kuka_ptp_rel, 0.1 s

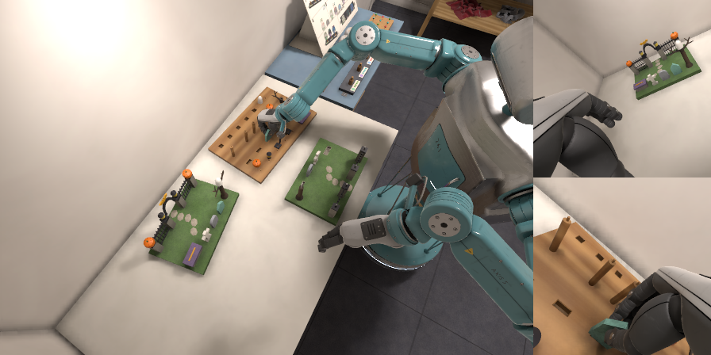R joints 113 24 -123 71 69 -67 99, 686 -247 63, 0 1 -100, 75 -67 0, 5, tips 15 35 124, 21 55 125, 4 55 125. L joints 136 55 -95 106 86 -83 51, 548 257 323, 0 0 -100, -100 0 0, 96, tips 15 12 123, 21 -106 124, 4 -106 125. Torso joints 206. Base. Camera 729 392 941, -2 -45 -89, -100 9 -2

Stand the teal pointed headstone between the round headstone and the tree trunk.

R: PTP_REL {A1 0.90, A2 0.16, A3 0.59, A4 0.26, A5 0.55, A6 -0.93, A7 -0.72}
R: GRIP(0.0)
